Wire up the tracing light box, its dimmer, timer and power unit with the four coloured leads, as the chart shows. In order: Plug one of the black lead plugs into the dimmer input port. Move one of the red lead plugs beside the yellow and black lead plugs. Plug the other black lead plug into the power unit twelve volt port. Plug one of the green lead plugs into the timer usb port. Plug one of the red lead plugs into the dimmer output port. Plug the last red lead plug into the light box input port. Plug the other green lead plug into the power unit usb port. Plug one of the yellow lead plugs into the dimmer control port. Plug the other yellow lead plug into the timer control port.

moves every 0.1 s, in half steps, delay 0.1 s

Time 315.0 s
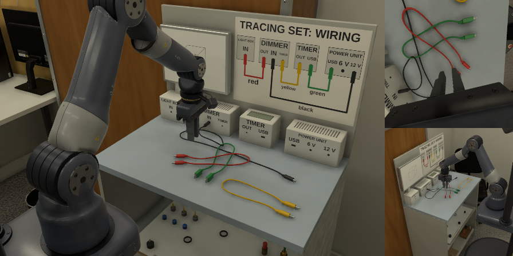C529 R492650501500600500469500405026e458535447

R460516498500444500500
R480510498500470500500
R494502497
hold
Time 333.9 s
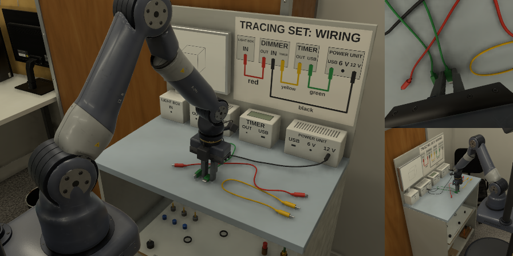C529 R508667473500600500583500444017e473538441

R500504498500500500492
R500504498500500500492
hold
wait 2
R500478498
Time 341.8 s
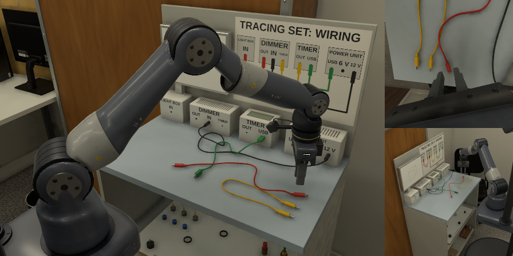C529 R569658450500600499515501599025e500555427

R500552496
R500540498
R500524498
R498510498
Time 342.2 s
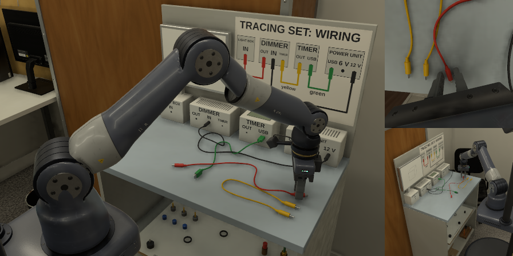C529 R569667449500600499517501599025e503559428

R498504500
R498500500
R498500500500500500475
hold
hold
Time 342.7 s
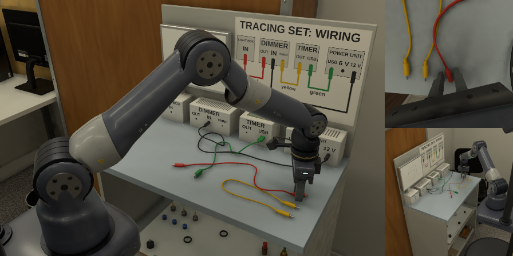C529 R569668449500600499517501599015e503559428

hold
hold
hold
R498476498
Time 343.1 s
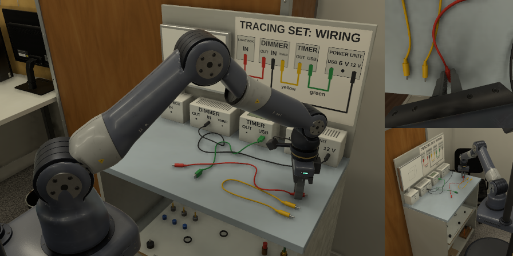C529 R569668450500600499517500599011e503559428

R496450500
R487434513500496498500
R475436527500490500500
R457452549500482500500
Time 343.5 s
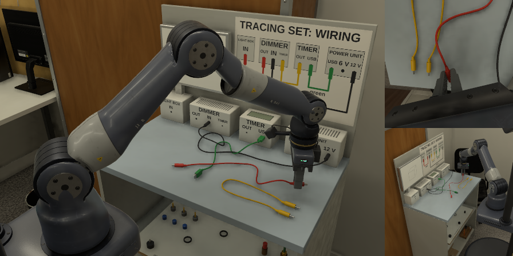C529 R566656452501600499513501599011e497553428

R443474567500476500500
R434486574500472500500
R432488576500470500500
R434490574500472500500
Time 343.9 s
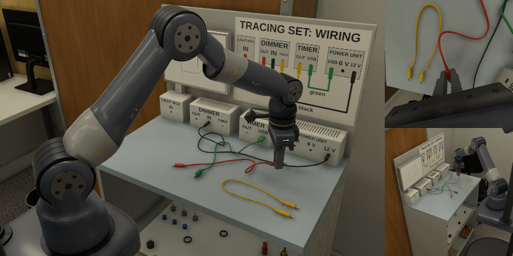C529 R553652468501600499493501600011e489547435

R434492576500472500500
R434492576500472500500
R434494576500472502500
R432496576500470502500
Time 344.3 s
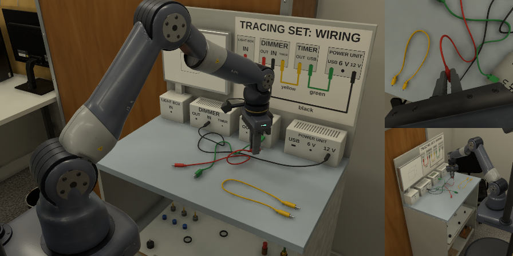C529 R539650485501600499472502596011e481545443

R434498574502470500500
R432500576502472500500
R434502576500472500500
R434504576500472500500
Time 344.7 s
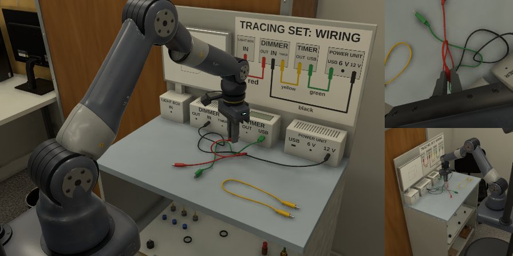C529 R524651502502600499452502587011e475545451

R436506573500472502500
R434508574502472502500
R434510574502472500500
R434510574500472500500
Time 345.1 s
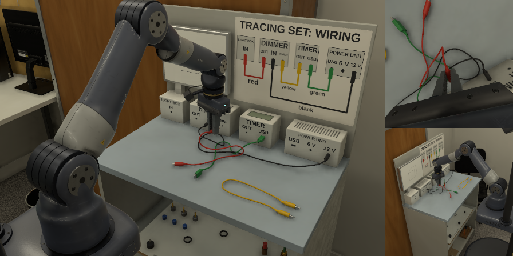C529 R510653519502600500434501575011e469548460

R434510576500472500500
R438510573502472500500
R439510569502472500500
R453508551500480502500
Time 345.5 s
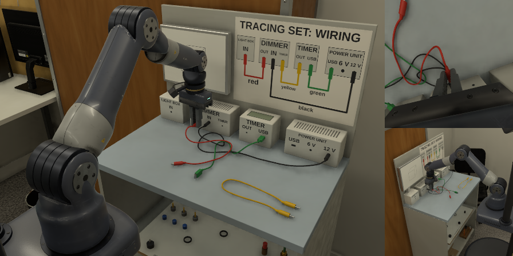C529 R496655535502600500420502560011e463554469

R468504536500486502500
R484500516
R494500503502498500500
hold
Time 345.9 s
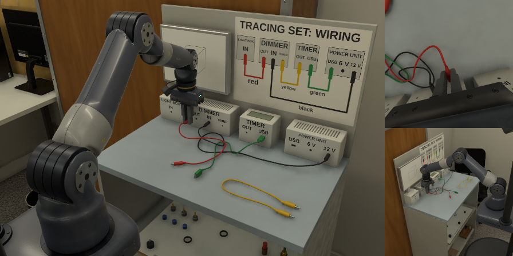C529 R492656540501600500416501554011e461557472

hold
R500498498
hold
R500498496
R502498496
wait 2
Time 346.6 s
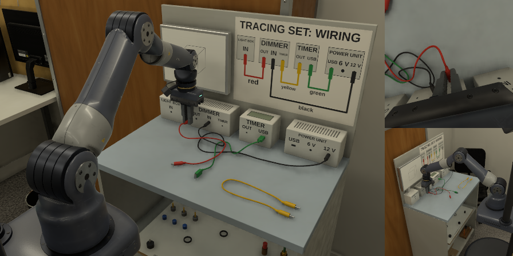C529 R492656540501600500416501555011e461557472

hold
R509510509
R517520522
R517518526
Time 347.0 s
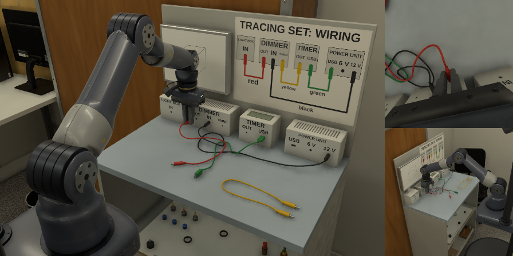C529 R494659543501600500416501555011e462560474

R515506523
R512498517
R512498515
R514500517
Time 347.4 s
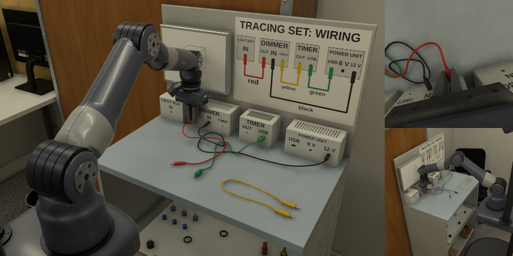C529 R496659547501600499416501554011e464565476

R514500519
R512500517
hold
hold
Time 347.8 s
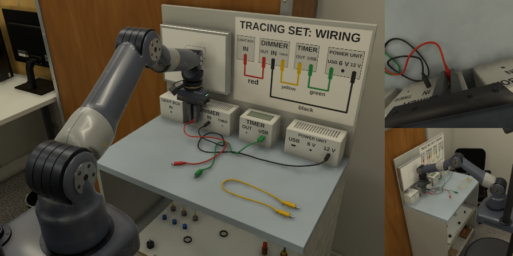C529 R497659548500600498416501554011e464568478

R507500505
R504500502
R502500498
R500500496
R499500494
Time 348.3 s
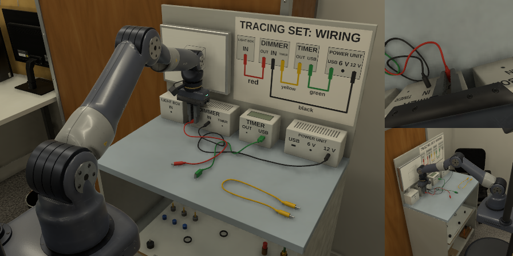C529 R497659548501600500416501554011e464566477

hold
hold
R499498494500500500515
hold
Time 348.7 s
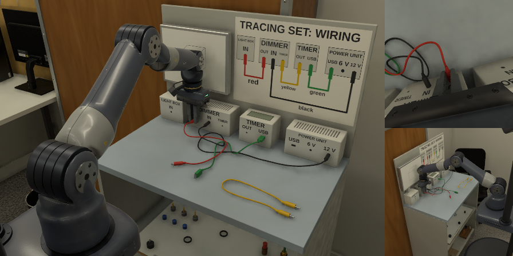C529 R497659548501600501416501554011e464566476

hold
hold
R500496498
R497478492500498500500
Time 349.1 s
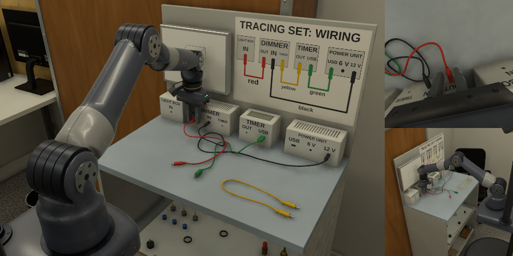C529 R497659547501600500416501554026e464565476

R492458483500490500500
R488452459500464500500
R487462435500436500500
R487472421500416500500
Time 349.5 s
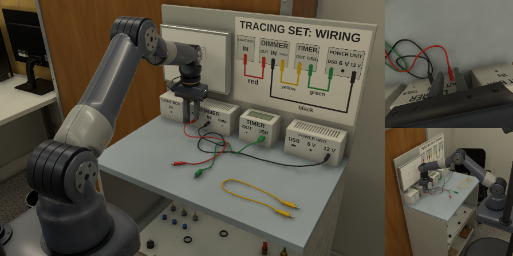C529 R495652541501600500407501537026e461554469

R487482415498408502500
R487490413498404502500
R489496415500404500500
R487500415500402500500
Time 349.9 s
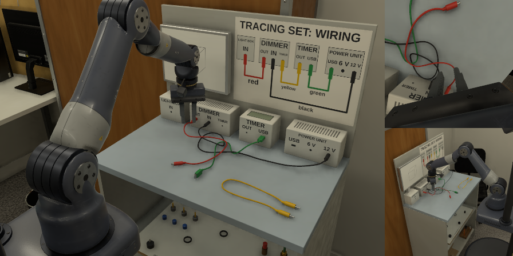C529 R492649524500600500405500470026e459542458

R487502413498402500500
R487506415498404500500
R489510415500406500500
R489512419500410500500
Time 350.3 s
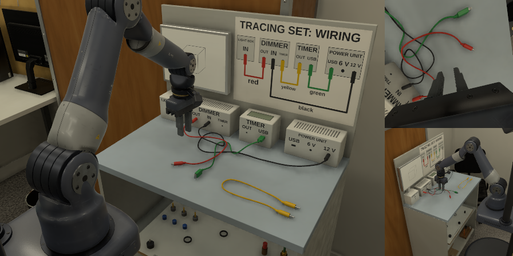C529 R489650505500600500449500414026e457535448

R488512427500416500500
R492510445500438500500
R494506462498460500500
R498502482498480500500
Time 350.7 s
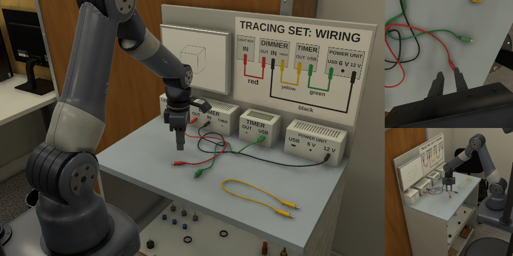C529 R487652491500600500501500400026e456531442

R499500494
hold
hold
R496524502500496498500
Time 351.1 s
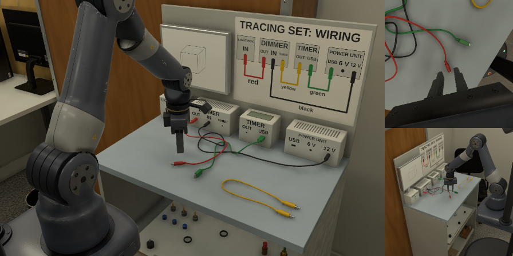C529 R487652490500600499506499400026e456531442

R494550505502492498500
R494560503502492500500
R496554500
R498540500500498500500
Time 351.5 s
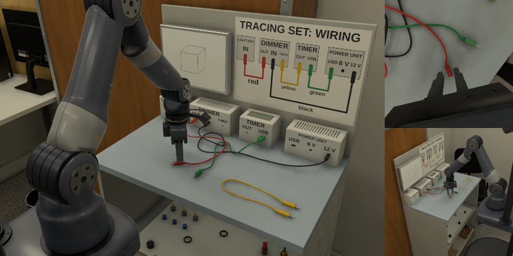C529 R486664491501600500511500401026e459536449

R500524500
R500512498
R500504498
hold
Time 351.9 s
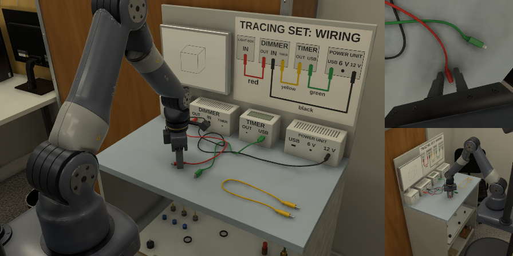C529 R486668491501600500512500401026e460538451

R500500498500500500474
hold
hold
hold
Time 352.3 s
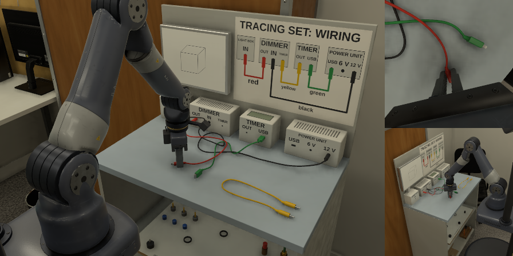C529 R486668491501600500512500401011e460538451

R500500498
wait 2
R500474498
R498446502500504500500
R494430519500520500500
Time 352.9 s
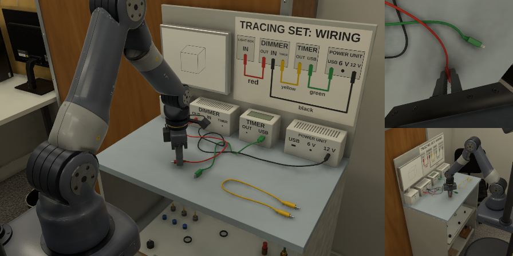C529 R486662492501600500510500401010e458535448

R488434540500540500500
R481452568500568500500
R476474591500592500500
R473488602500604502500
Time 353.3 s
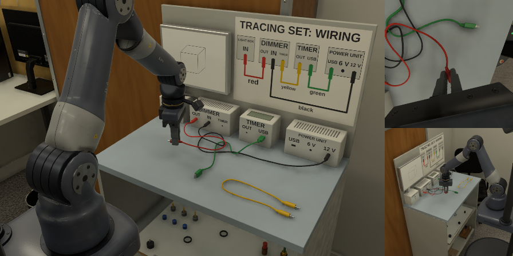C529 R482652506501600499463500407010e454535450

R471492602502604502500
R471496602502606500500
R471500602502606500500
R471508604502608500500
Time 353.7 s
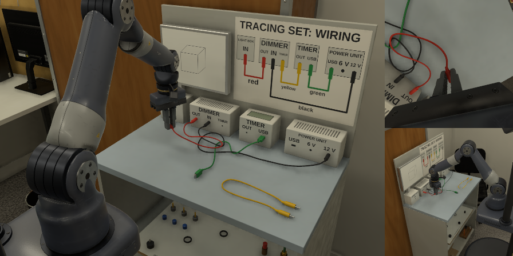C529 R475651528501600500408501461010e452543463

R471512602502606500500
R472516598502600500500
R475516587502592500500
R481512566502572500500
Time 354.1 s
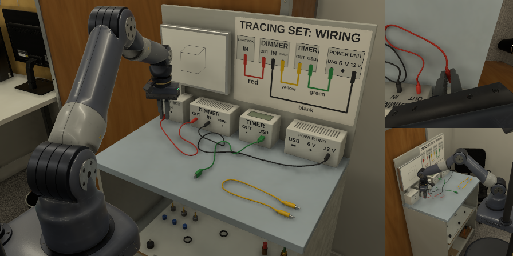C529 R469655550501600500406501534010e450557476

R489506543502548500500
R496502519502524500500
R498500504
hold
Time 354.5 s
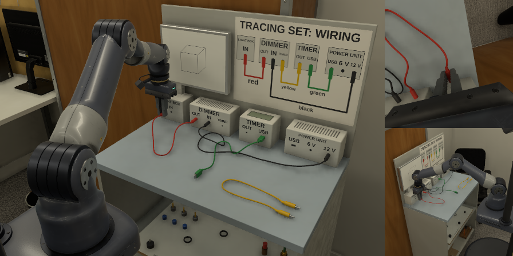C529 R468656556502600500416501555010e449563480

hold
hold
hold
R502498496
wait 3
R509510511
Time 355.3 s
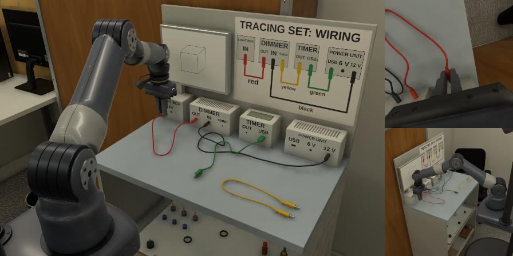C529 R468656556502600500416501554010e449563480

R518522522
R519518524
R517504522502500500500
R514498519
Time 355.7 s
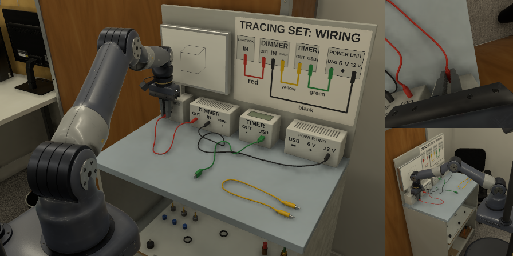C529 R471659561501600500416501554010e451570484

R512498515
R514498517
R516498520
R514498517504500500500
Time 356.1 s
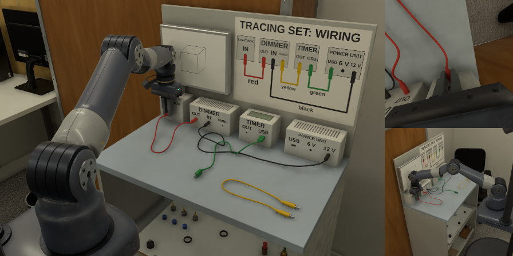C529 R473659563501600499416501554011e452575486

hold
R511498511
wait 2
R509498507
R506498503
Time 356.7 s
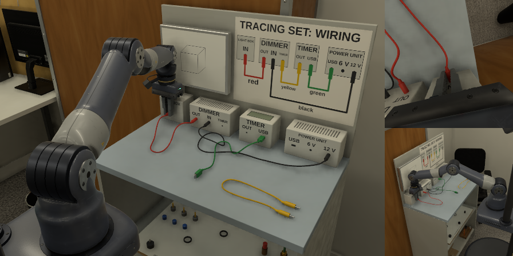C529 R473659563500600499416501554011e452575486

R504498500
R502498496
R501498494
hold
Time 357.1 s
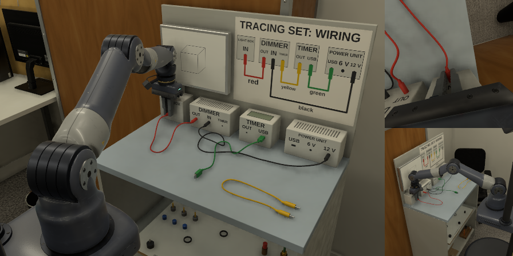C529 R473659563501600501416500554011e452573485

hold
R501498494500500500515
hold
hold
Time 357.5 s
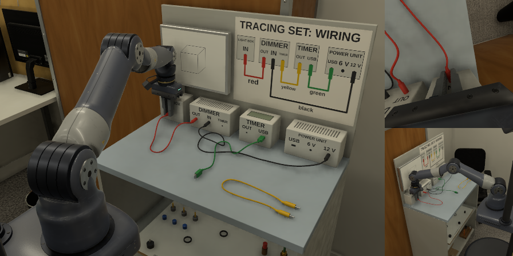C529 R473660563501600501416500554020e452573484

hold
R500494498
R499472490500504500500
R500452478500512498500
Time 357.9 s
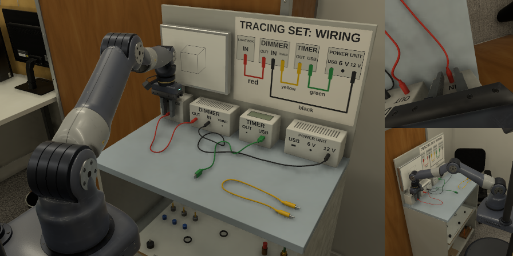C529 R473659563501600501416500554026e452571484

R513452448498540496500
R529464418493572495493
R539476399491592495500
R539484397489598495500
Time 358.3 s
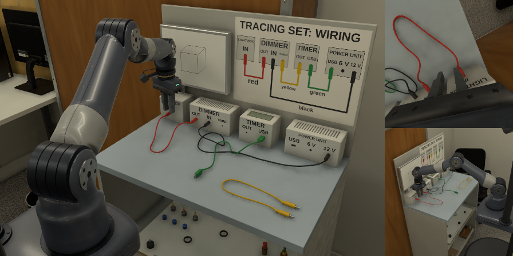C529 R476650550504600497443504582019e452557475

R541488393488602497500
R541490395488600499500
R539494395488600501500
R537496397488600503500
